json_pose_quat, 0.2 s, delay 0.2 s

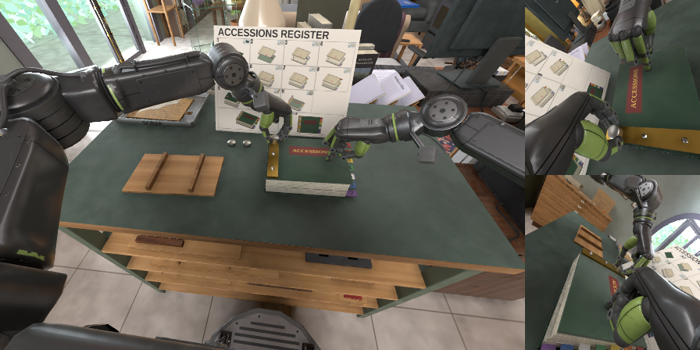R 496 -116 69, 7 35 -93, 20 91 36, 0, tips 21 44 80, 17 49 125, 6 44 75, -10 40 66, -20 34 61. L 543 29 80, 0 1 -100, -57 82 1, 16, tips 15 -32 124, 24 -62 125, 6 -64 126, -10 -41 57, -22 -41 51. Base. Head 7 49. Camera 99 8 436, 65 8 -75, 12 -99 0
{"right": {"position": [0.496, -0.116, 0.069], "rotation": [0.019, 0.104, 0.978, 0.180], "gripper": 0.000, "thumb": [0.021, 0.044, 0.080], "index": [0.017, 0.049, 0.125], "middle": [0.006, 0.044, 0.075], "ring": [-0.010, 0.040, 0.066], "little": [-0.020, 0.034, 0.061]}, "left": {"position": [0.543, 0.029, 0.080], "rotation": [0.000, 0.300, -0.954, -0.003], "gripper": 0.016, "thumb": [0.015, -0.032, 0.124], "index": [0.024, -0.062, 0.125], "middle": [0.006, -0.064, 0.126], "ring": [-0.010, -0.041, 0.057], "little": [-0.022, -0.041, 0.051]}, "base": [0.000, 0.000, 0.000], "head": [0.120, 0.852]}

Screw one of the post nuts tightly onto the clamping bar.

{"right": {"position": [0.494, -0.117, 0.058], "rotation": [0.016, 0.104, 0.979, 0.172], "index": [0.017, 0.048, 0.125], "middle": [0.006, 0.043, 0.074]}, "left": {"position": [0.546, 0.032, 0.081], "rotation": [0.001, -0.058, -0.998, -0.001], "gripper": 0.001, "thumb": [0.015, -0.047, 0.119], "index": [0.023, -0.054, 0.122], "middle": [0.006, -0.056, 0.122], "ring": [-0.010, -0.042, 0.056], "little": [-0.021, -0.041, 0.052]}}
